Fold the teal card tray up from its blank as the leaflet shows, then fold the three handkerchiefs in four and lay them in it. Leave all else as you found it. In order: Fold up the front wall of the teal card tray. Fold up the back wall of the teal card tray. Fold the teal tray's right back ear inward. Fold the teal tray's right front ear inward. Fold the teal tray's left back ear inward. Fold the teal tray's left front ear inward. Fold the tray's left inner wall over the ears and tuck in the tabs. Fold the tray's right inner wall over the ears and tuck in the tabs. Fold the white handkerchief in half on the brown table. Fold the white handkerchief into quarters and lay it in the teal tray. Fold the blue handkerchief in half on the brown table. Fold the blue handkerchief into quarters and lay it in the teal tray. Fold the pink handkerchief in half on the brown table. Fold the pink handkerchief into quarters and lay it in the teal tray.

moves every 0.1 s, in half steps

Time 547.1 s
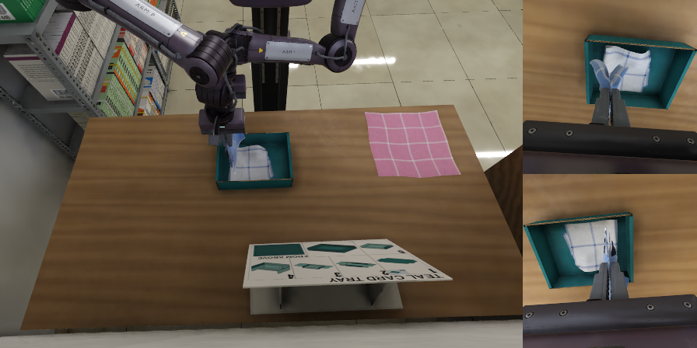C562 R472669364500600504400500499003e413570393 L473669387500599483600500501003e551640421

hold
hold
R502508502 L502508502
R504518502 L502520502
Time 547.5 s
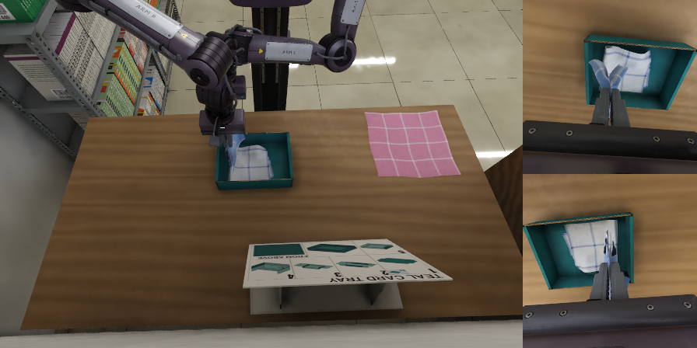C562 R472671364500600504400500499003e413571393 L473671387501599483600500501003e551640422

R506528501 L502530504
R504536502498500500500 L502534504
R500538504 L500538502
R498538502 L498538502
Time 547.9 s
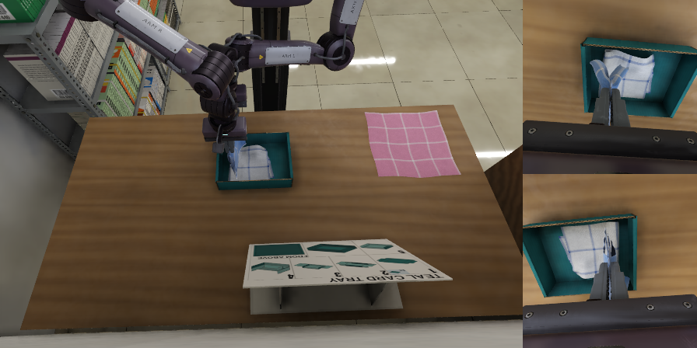C562 R473678364500600504400500499003e415575392 L473678387501599483600500501003e551642426

R496540502 L496538502
R496538502 L496538502
R500534502 L500536504498500502500
R508530501500500502500 L506530503
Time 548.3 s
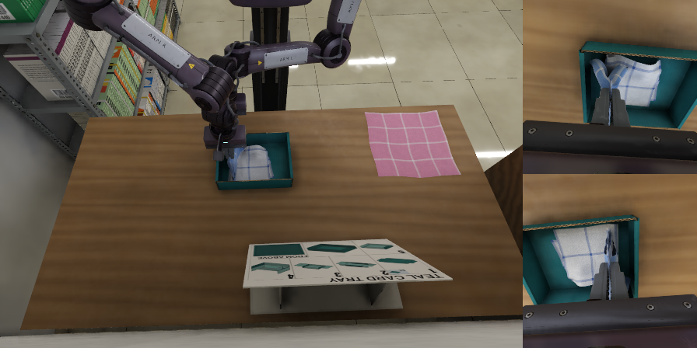C562 R472687364500600504400500499003e416580391 L472687387500598483600500502003e550644431

R522520502499500506500 L522520502498500504500
R536510503499500506500 L536510503501500508500
R542504502499500508500 L543506504501500508500
R540504502499500508500 L543504504499500508500
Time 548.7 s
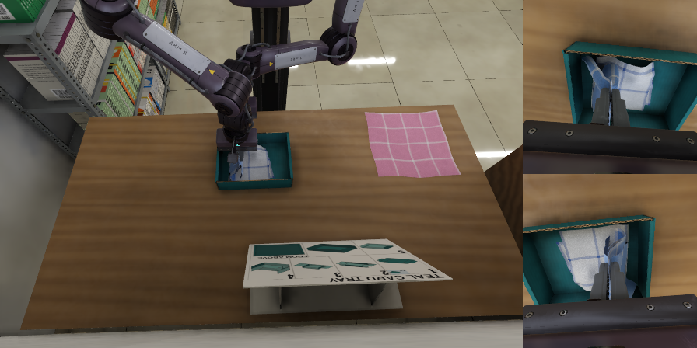C562 R480690364494600503400495498003e424583388 L479690387495598483600506502003e556647437

R539506504499500508500 L539506504499500508500
R537508505499500508500 L537508505501500506500
R536510503499500508500 L536510503501500506500
R536512501501500506500 L534514503499500508500
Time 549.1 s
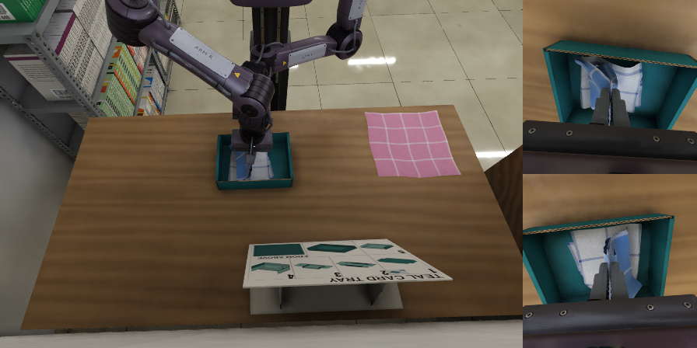C562 R488692364489599503401489498003e436585385 L487692387489598483599511502003e562649446

R534516503501500506500 L534516503499500508500
R532520503499500508500 L532518503499500506500
R530522501499500508500 L530522503501500506500
R528524503499500506500 L528524503501500506500
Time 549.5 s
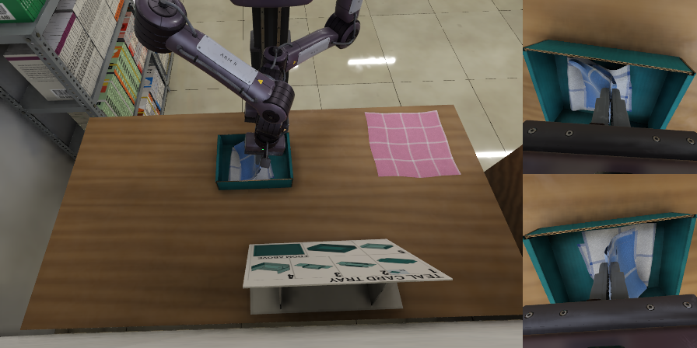C562 R495697364483599504401483498003e447589385 L494697387484597483599517502003e563649459

R524526502498500504500 L524528504499500506500
R522530502498500504500 L522530504498500504500
R520532502498500504500 L520532504
R516532502 L516534502500500502500
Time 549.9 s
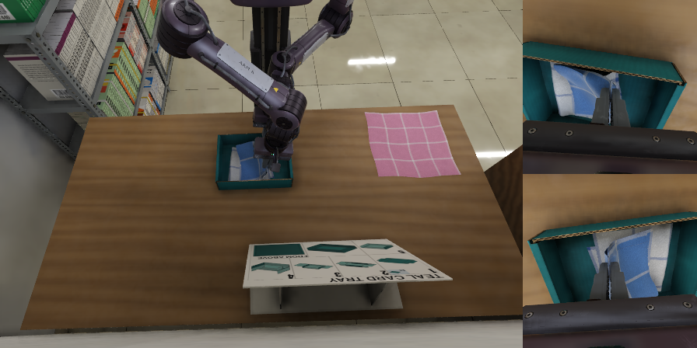C562 R500704364480598503402480499003e457594386 L499704388481597482598519501003e559648471

R512532501500500502500 L510532503500500504500
R506530501 L506530503
R504522502 L504524504
R500516500498500500500 L502516502
